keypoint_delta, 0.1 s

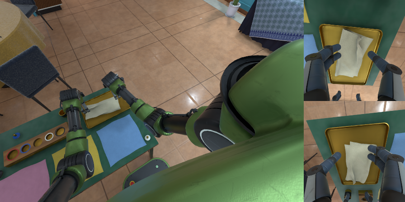R -258 799 525, -1 100 3, 52 3 -85, 64, tips 0 -41 145, 12 40 147, -12 40 147. L -443 801 419, -1 100 0, -52 -1 86, 65, tips 0 42 146, 12 -40 147, -12 -40 147. Base. Head -32 60. Camera 902, 0 87 50, 100 0 0

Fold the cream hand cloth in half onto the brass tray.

R501496493502502500506499493t500500500i500501500m500500500 L509495489498501502503500494t500501500i500499500m500500500 B500500500 E501500
